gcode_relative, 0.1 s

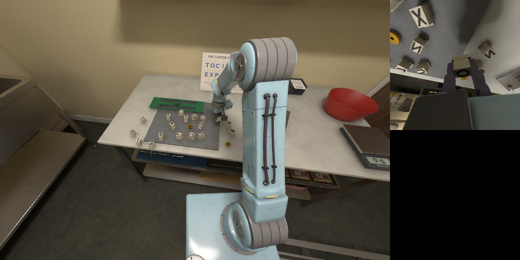R 553 44 896, 1 0 -100, 38 -93 0, 25. Base. Camera 16 182 1449, 63 -2 -78, -4 -100 0

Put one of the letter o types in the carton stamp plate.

G91 G1 X6.3 Y-25.2 Z0.8 A0.0 B0.0 C-3.1 S0.0
